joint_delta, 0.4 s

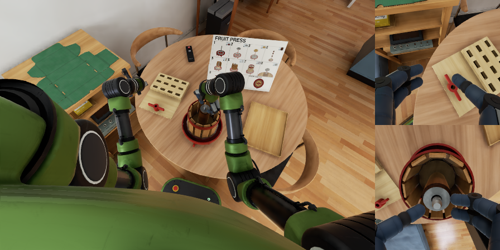R joints -29 15 112 20 -91 156, 493 52 977, -1 0 -100, -49 -87 0, 35, tips 0 -26 129, 12 26 131, -12 26 131. L joints 27 -4 124 27 -78 105, 501 417 951, 34 41 -85, 76 -64 0, 45, tips 0 32 146, 12 -31 147, -12 -30 147. Torso joints 635. Base. Camera 91 19 1619, 41 12 -91, 29 -96 0

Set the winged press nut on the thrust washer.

R488473592483472355517t500491503i500509502m500508502 L389496364394663654501t500500500i500500500m500500500 B500500500
